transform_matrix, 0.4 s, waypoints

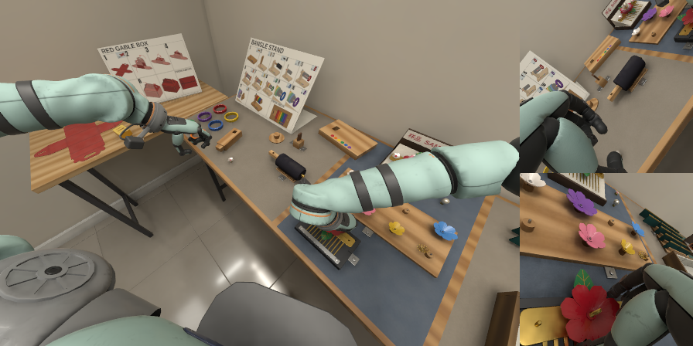R 387 -83 832, 4 2 -100, 24 -97 -1, 35, tips 13 6 105, 13 72 106, 5 37 59. L 421 317 992, 0 -1 -100, -76 65 0, 15, tips 14 -20 90, 14 -58 92, 5 -37 62. Base. Camera 162 29 1316, 57 24 -79, 32 -94 -6
right matrix: 0.969 0.244 0.044 0.387 0.244 -0.970 0.024 -0.083 0.049 -0.012 -0.999 0.832; gripper: 0.035; thumb: 0.013 0.006 0.105; index: 0.013 0.072 0.106; middle: 0.005 0.037 0.059
left matrix: -0.646 -0.763 -0.005 0.421 -0.763 0.646 -0.005 0.317 0.007 0.000 -1.000 0.992; gripper: 0.015; thumb: 0.014 -0.020 0.090; index: 0.014 -0.058 0.092; middle: 0.005 -0.037 0.062
base: 0.000 0.000 0.000

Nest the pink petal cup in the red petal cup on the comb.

right matrix: 0.969 0.245 0.044 0.387 0.244 -0.970 0.024 -0.083 0.049 -0.012 -0.999 0.833; gripper: 0.039; thumb: 0.013 0.003 0.105; index: 0.013 0.074 0.106; middle: 0.005 0.037 0.061
left matrix: -0.646 -0.764 -0.005 0.421 -0.763 0.646 -0.005 0.317 0.006 0.001 -1.000 0.992
